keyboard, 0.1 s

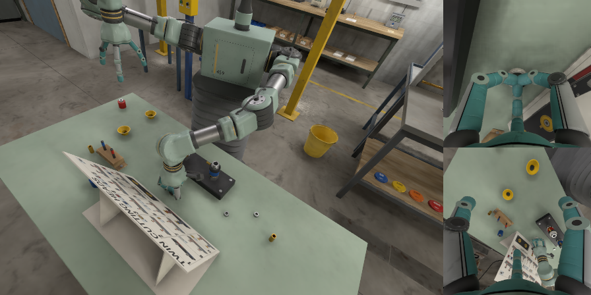R -311 375 733, 0 100 0, 96 0 -29, 142, tips 0 -82 147, 71 41 147, -71 41 147. L -86 679 422, 0 100 0, 39 1 -92, 0, tips 0 9 132, 6 -3 133, -7 -3 133. Base. Camera 685, 10 71 70, 99 -13 0

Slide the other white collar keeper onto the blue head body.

L> a2 thumb 0 -4 -4 index -6 4 -6 middle 5 4 -6
